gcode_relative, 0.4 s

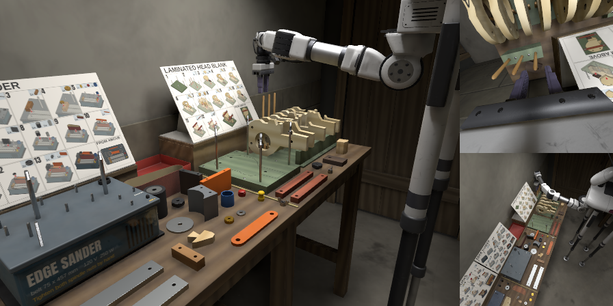R 863 -195 1041, 0 0 -100, -5 100 0, 34. Base. Camera -13 995 1248, 64 -69 -33, -74 -67 -2

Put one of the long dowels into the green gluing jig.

G91 G1 X-0.5 Y-1.4 Z-36.8
